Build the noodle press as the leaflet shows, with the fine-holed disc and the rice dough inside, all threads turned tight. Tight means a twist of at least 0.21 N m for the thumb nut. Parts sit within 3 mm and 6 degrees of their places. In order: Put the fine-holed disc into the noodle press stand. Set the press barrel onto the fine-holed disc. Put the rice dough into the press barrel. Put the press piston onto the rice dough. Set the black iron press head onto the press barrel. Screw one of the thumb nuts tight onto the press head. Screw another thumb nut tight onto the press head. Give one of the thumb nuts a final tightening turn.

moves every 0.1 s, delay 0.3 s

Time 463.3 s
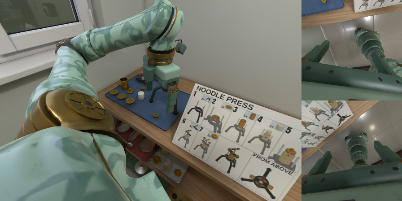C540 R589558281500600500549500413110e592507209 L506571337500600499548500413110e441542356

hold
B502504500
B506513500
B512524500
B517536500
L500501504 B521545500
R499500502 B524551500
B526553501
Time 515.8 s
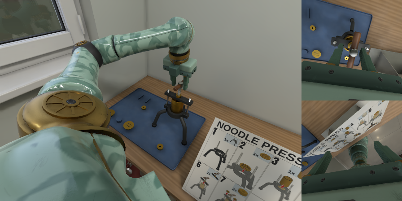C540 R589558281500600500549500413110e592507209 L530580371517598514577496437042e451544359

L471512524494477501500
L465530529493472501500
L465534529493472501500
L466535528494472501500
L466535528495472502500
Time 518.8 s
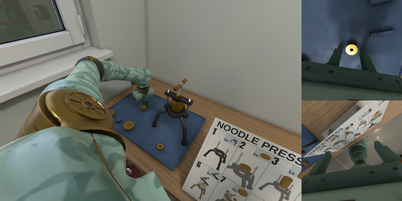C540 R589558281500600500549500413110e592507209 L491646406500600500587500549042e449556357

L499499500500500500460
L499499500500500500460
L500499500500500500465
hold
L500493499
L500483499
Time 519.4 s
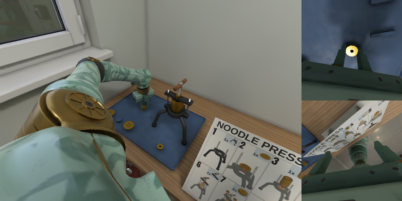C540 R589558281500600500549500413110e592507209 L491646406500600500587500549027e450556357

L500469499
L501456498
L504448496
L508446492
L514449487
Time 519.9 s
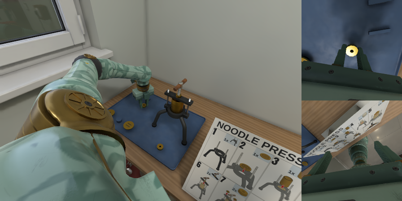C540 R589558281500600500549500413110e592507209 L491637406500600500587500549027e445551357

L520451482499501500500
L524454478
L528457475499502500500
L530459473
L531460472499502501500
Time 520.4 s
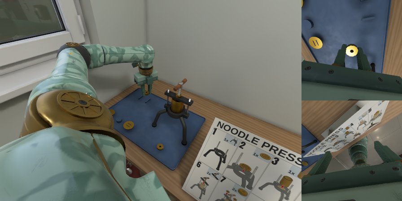C540 R589558281500600500549500413110e592507209 L498611399501600500588499548027e440543356

L530462473e517498507
L529466475500501500500
L525473478500501500500
L518487483
L511495490499501500500
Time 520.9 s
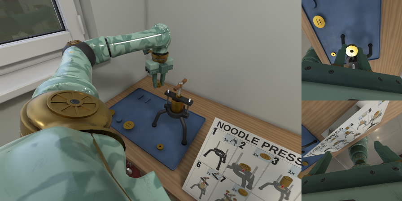C540 R589558281500600500549500413110e592507209 L513590386500600500589500545027e447543358

L505499495
hold
hold
hold
L500500499500493500500
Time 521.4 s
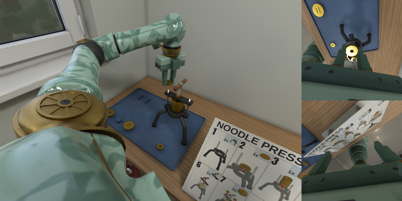C540 R589558281500600500549500413110e592507209 L520585379500600499590501544027e451543359

L501501498500485500500
L501501497500482500500
L501502496500482500500
L501505497500483499500
L501508498501485500500
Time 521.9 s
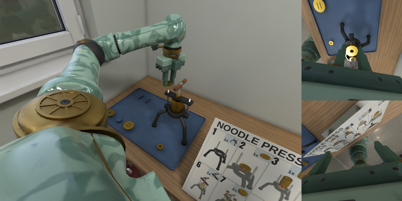C540 R589558281500600500549500413110e592507209 L520585379500600499581501559027e452543359

L500511498501491500500
L500512499
L500512500
L500510500
L499506499
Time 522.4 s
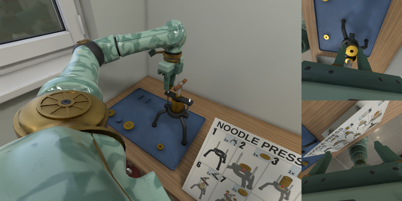C540 R589558281500600500549500413110e592507209 L520590378500600500567500574027e451544359

hold
hold
hold
L499501500500522500500
L499501500500545500500
L499501500500554500500
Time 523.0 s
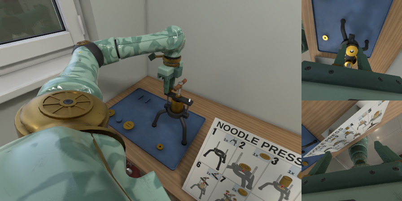C539 R589558281500600500549500413110e592507209 L520593378500600500567500574027e450544359

L499501500500555500500
L499501500500556500500
L499501500500556500500
L499501500500556500500
L500501500500555500500
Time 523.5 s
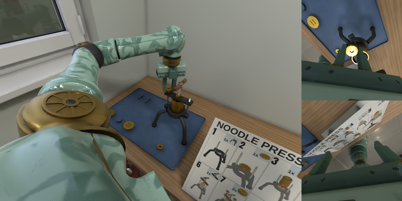C539 R589558281500600500549500413110e592507209 L520593378500600499600500493027e451545359

L500501500500556500500
L500501500500556500500
L500501500500556500500
L500501499500555500500
L500501499500556500500
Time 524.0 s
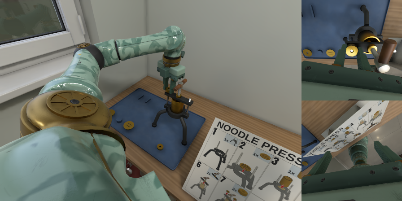C539 R589558281500600500549500413110e592507209 L520593378500600499547499411027e451547359

L500501499500556500500
L500500499500556500500
L500500499500555500500
L500500499500556500500
L500500499500555500500
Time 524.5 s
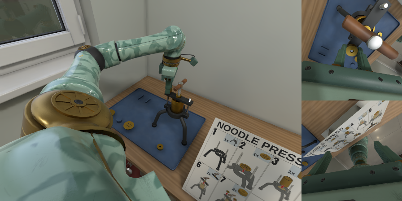C540 R589558281500600500549500413110e592507209 L520593378500600499450499413027e451548359

L500500499500555500500
L500500499500555500500
L500500499500555500500
L500500499500555500500
L500500499500555500500
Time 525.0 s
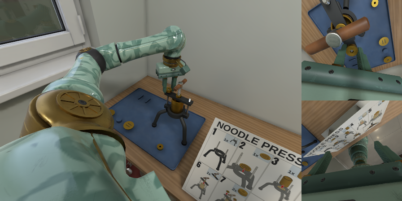C540 R589558281500600500549500413110e592507209 L520593378500600499400500497027e452550359

L499500499500554500500
L499500499500555500500
L499500499500555500500
L499500499500554500500
L499500499500555500500
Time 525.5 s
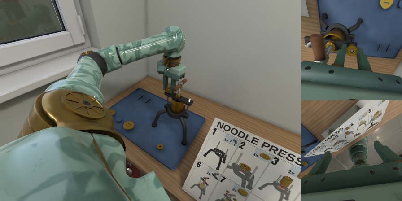C540 R589558281500600500549500413110e592507209 L520593378500600499445500583027e452552359

L499500499500555500500
L499500499500551500500
L499500499500532500500
hold
hold
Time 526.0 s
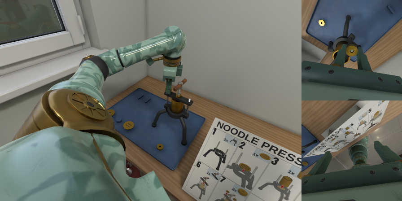C540 R589558281500600500549500413110e592507209 L520593378500600500539500592027e453556358

hold
L499500499500499500513
hold
hold
hold
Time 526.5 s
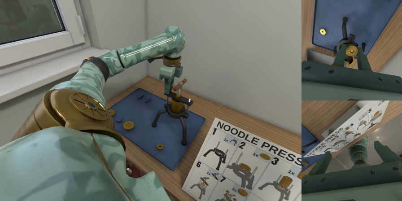C540 R589558281500600500549500413110e592507209 L520593378500600499549500587041e453556358

L500499500500488500500
L500499500500466500500
L500499500500450500500
L500499500500445500500
L500500500500446500500
